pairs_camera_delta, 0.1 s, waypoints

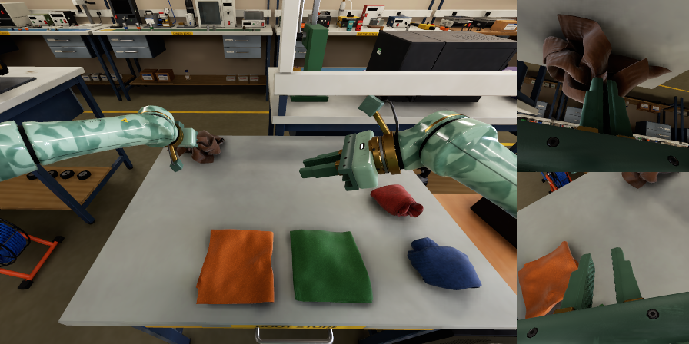R 103 -8 405, -77 15 61, 41 -62 67, 20. L -234 -91 654, 0 5 100, -100 0 0, 3. Base. Head 0 43. Camera 1269, 0 -73 -68

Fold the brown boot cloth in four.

R: position x=+0 y=+0 z=+0 | L: position x=+8 y=-42 z=-51 rotation rx=-3.2 ry=-0.6 rz=-6.4 grip=-3 | base forward=+0 left=+0 turn_left=+0.0
